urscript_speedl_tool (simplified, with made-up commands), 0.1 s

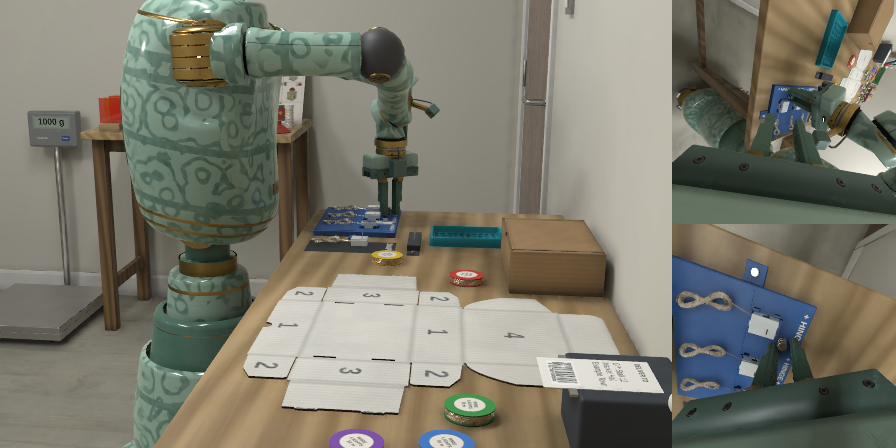R 115 407 1790, 0 100 0, 91 0 41, 18. L 134 303 1933, -9 70 -71, -9 -71 -70, 27. Base. Camera 1252, 0 24 97, 100 0 0

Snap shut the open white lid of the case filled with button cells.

right: speedl(in_tool([-0.002, 0.004, -0.004, 0.00, 0.00, 0.00]), a=5)
right: rq_move(234)
left: speedl(in_tool([0.000, 0.000, 0.000, 0.00, 0.00, 0.00]), a=5)
left: rq_move(192)
set_base([0.000, 0.000, 0.00])
